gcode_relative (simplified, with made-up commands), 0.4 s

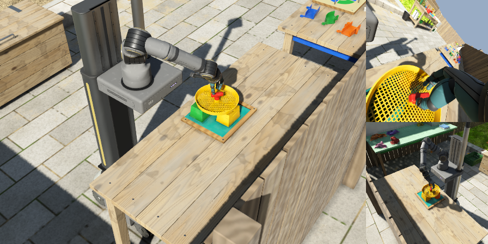R 368 180 143, 0 0 -100, -16 99 0, 30, tips 12 18 104, 17 61 105, 4 61 105. Base. Camera 1181 -1033 1335, -46 56 -69, 78 63 -2

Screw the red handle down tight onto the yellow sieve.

G91 G1 X2.0 Y-0.5 Z-0.3 A0.0 B-0.1 C12.0 S30.3
